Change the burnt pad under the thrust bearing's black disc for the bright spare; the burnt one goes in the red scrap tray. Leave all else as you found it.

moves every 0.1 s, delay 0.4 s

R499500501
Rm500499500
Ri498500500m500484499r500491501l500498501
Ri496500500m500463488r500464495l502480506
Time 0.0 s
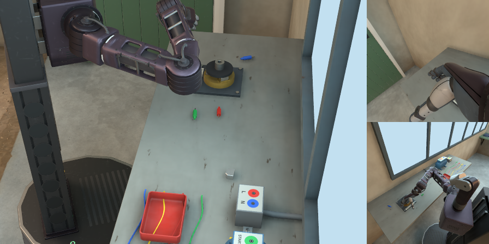C541 R490742657462567564592520535081t513490603i518589604m503590605r489590602l476588586e496723556

Ri496500500m501452468r502446473l505455497
Ri497500500m502463463r502456456l506448474
Rm502483472r502478462l504466460
hold
Rm500499494l500499487
Rm500500496r500500498l501500498
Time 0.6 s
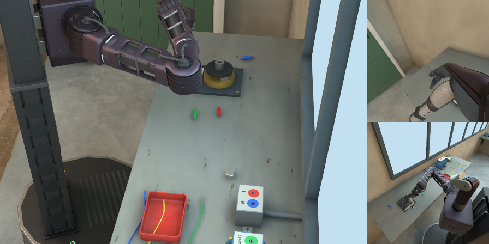C541 R490742657461567564592520535065t513490603i514589604m504545585r490544589l479555590e496723556

Rr500501496l500500498 B499501496
Rr500500498l501500498 B497504485
Rr500500498 B495507471
Rr500500499l500500499 B493510458
B490513446
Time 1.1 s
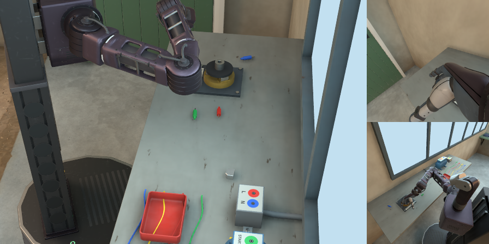C541 R490742657462567564592520535061t513489603i513589604m505536563r491533559l482532553e496723556

Rr500501499 B489516436
B488518430
B488518428
B487518427
B488517431
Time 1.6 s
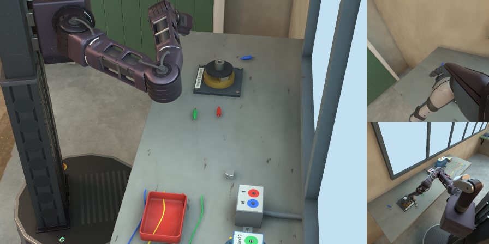C541 R489742648471567569596520521061t513489603i513589604m505537563r492533556l482532550e482723548

B489516437
B491514445
B493511457
B495507471
B497503485
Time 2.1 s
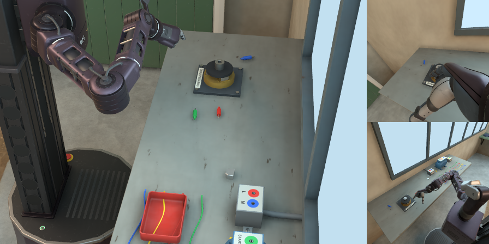C541 R482742631490567574598519495061t513489603i513589604m505537563r492534555l482532550e450723537

hold
hold
hold
hold
hold
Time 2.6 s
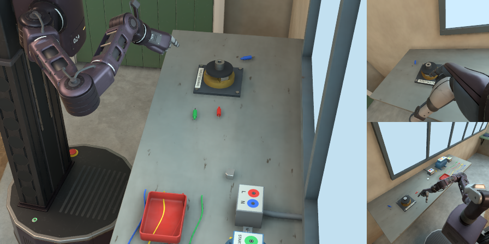C541 R478742625499567574597519483061t513489603i513589604m505537563r492534555l482532550e431723534

hold
R511504500499501499500t500506501i500494501
R523508500499503497500t500512501i500489501
R536512499498504495500t500513501i500485501
R545514498497505494500t500513500i500487500
R549516498497506493500t500512500i500487500
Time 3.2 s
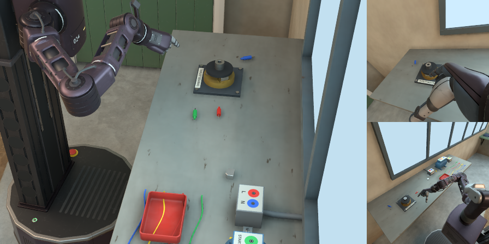C541 R479742625499567574597520483061t513489603i513589604m505537563r492534555l482532550e431723534

R550517498497506493500t500505500i500495500
R549517498497506493500t501519498i501482498m500500498r500500499l500501498
R549516499497506493500t500504500i500495500m500500499r500500501l500501500
R542519503497505494500t501520497i502481496m500500498r500500499l500500499e518511519
R533521508498504496500t499495501i499507501m500500501r500500501l500500501
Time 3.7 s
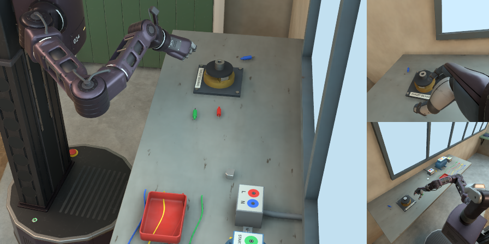C541 R497748623509569572597511476034t513507604i513570605m505537563r492534555l482532550e438728539

R519518510
R508514510t499490501
R502507507
hold
hold
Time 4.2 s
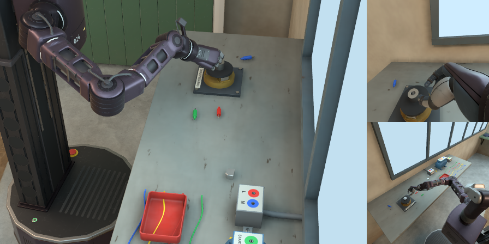C541 R520758624522571567595501468010t513523603i514554604m505537561r492534555l482533549e447734548

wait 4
R499499502
hold
R499499502
hold
hold
R501506507t500501500i500499500
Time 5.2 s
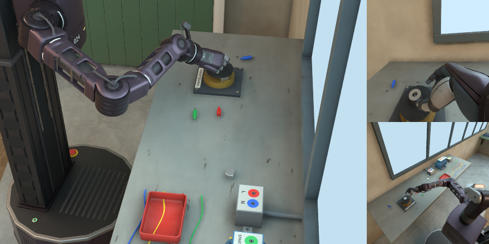C541 R522762626523571567595500468025t512513604i513565606m505537562r492534556l482533550e449737551

R502512512
R503516515
R503514513
R502511510
R501507507t500505500i500495500
R501504504
R501502503t500505500i500494500
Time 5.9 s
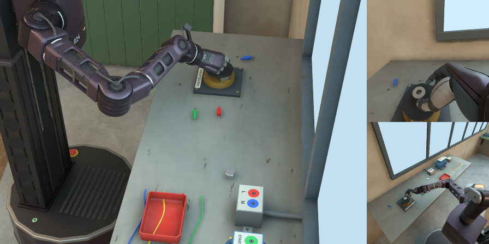C541 R523765630523571567595501468024t512514604i513565606m505537562r492534556l482533550e450739554

Rt500504500i500494500
R499500502t500504500i500494500
Rt500501500i500498500
Rt501511497i502488496m500500499r500500499l501500499
Rt502522493i503477491m500500497r500500497l501500498
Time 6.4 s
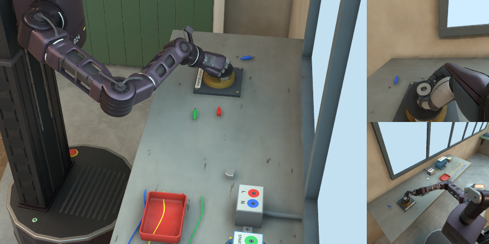C541 R524769633523571567595500468018t512518605i513560606m505537562r492534556l482533550e451742556

R499496501t503529489i505471487
R499488501m500500497l501500498
R499477503t503529489m500500497r500500498l501500498
R498469507i505472488r500500498
R495473520m500500497r500500498l500500498
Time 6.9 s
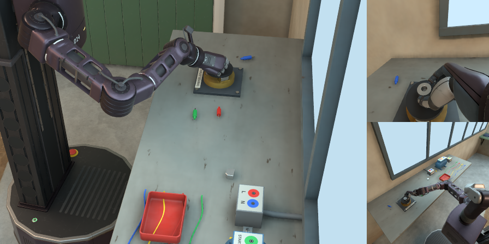C541 R524769633523571567595501467014t513520604i512556605m505537561r492534554l482533549e451742557

R491488539
R488501553t505528489m500500497r500500498l500500498
R487506558
R486509558
R486515556t506528489m500501498r500501498l500501499
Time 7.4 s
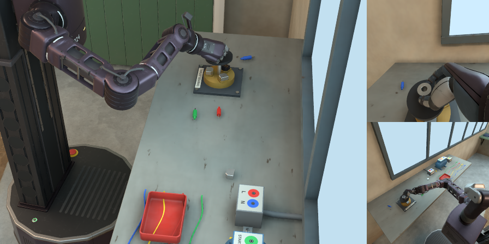C541 R523759638523571567595500467013t511521604i514556605m505537556r492534551l483533546e454737558

R489525545
R493537529
R496539513
R497531504t506528489r500501499l500501499
R498521501
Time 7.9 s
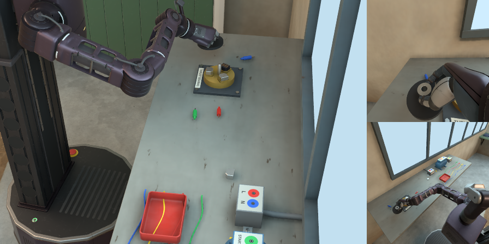C541 R516764666523571567595501468013t511521604i514556605m506537553r492534549l482534544e463742578

R499513500e499502500
R500508500e501498500
R500502500e501497500
hold
hold
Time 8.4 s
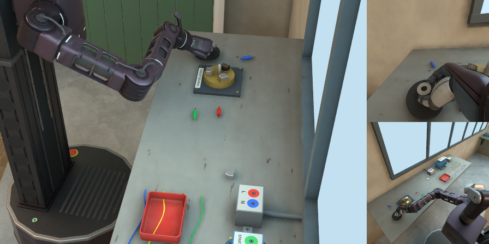C541 R515780671523571567595501468013t513521604i514556605m506538552r492535548l482535543e461752585

hold
Rt503522493i503478492r500501499
Rt501508498i501492498r500501500
Rt500499500i499501500r500499500
Rt500497500i498503500r500499500
Rt500495500i499504500
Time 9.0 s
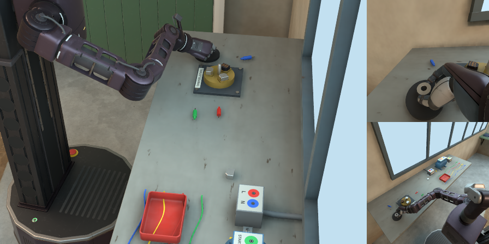C541 R515781671523571567595500468013t514521604i514556605m506538552r492535547l482535543e461751585

Rt500493500i499507500m500499504r500500503l500498502
Rt499495500i499505500m500500505r500499503l501498503
Rt499498500i499502500m500500505r500499506l500498505
R499499499m500500505l500499503
R497493493m500500504
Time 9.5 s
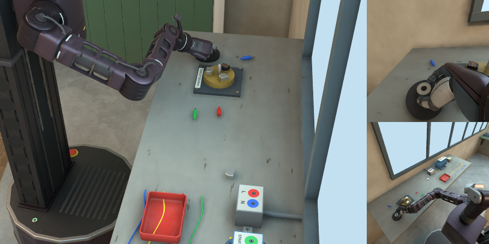C541 R515781671523571567595500468018t513518604i514560606m506538552r492535547l482535543e461751585

R496485487498501500500t500502500i500498500m500499504r499500503l500500503
R499481483493502502500i500499500
R504482482488504504500l501500501e512468496
R508485484485506506500l501500501e515459503
R510487486484506507500e515455510
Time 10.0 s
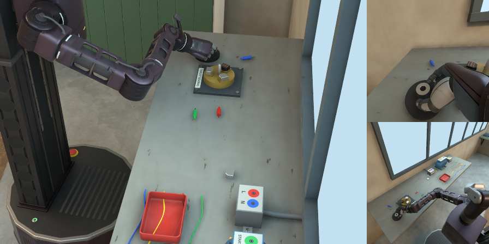C541 R515780670523571567595500467024t513514604i513564606m506537560r492534553l482533548e461750584

R511488487484506507500e512456512
R511488487484506507500e510458516
R510488487484507507500e507461517
R510488488484507508500e506465520
R511489488484506509500
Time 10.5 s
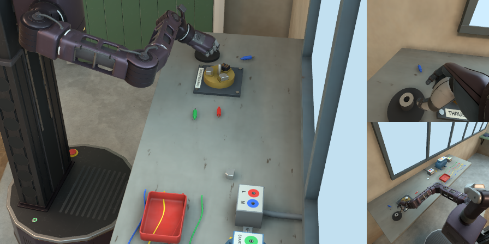C541 R517773661521584550592500461022t513515604i513563606m506536562r491534556l482532550e466735583

R511490487485506509500e502472524
R511489487485506509500e500469527
R511489487485506509500e498470530
R511489487485506510500e496473534
R511491487486507509500e494479535
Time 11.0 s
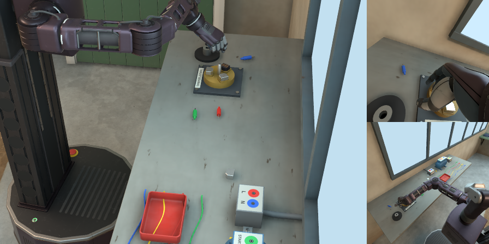C541 R523767653513596523587500451022t513515604i513563606m506536562r491534556l482532550e469717592

R509498488488506508500e496491534
R507506490490505507500e496502529
R503513493
R500515496
R498510498499500500500
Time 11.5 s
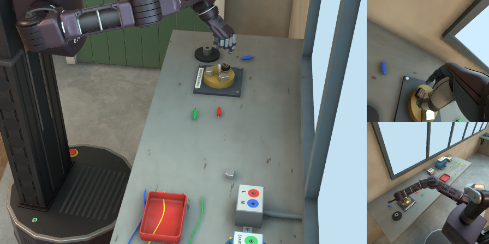C541 R528763645498600498581500441022t513516604i513563606m506536562r491534556l482532550e468703607

hold
R499500501
hold
hold
R499507499
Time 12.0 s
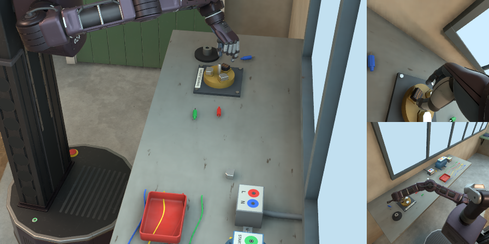C541 R530768641491599489578500438022t513516604i513563606m506536562r491534556l482532550e468706614

R498513499e502512494
R498516498
R499514498
R499510499
R498507500t500504500i500494500
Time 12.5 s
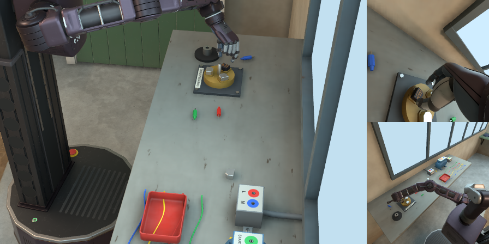C541 R530769641491599489578500438022t513516604i513563606m506536562r491534556l482532550e468706615

R498504501
R499502500t500504500i500494500
Rt500504500i500493500
Rt500504500i500494500
R499500501t500501500i500498499
